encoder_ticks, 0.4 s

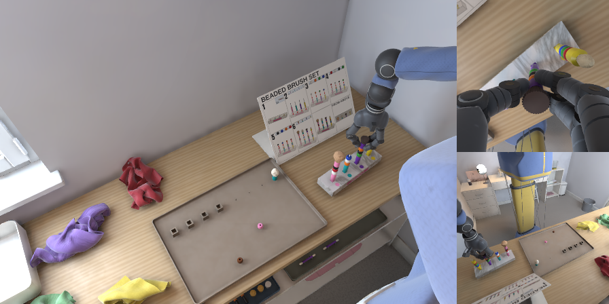R joints 81 84 -104 105 -67 -7 -114, 538 -673 155, 1 1 -100, -72 -69 -1, 5, tips 0 -15 176, 15 11 176, -15 14 177. Torso joints 879. Base. Camera 133 215 1258, 50 -36 -79, -64 -77 -6
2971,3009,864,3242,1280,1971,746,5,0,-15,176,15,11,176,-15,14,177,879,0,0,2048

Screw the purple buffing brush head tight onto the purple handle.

2939,3010,901,3240,1274,1967,1244,0,0,8,164,15,-2,170,-15,-6,168,879,0,0,2048
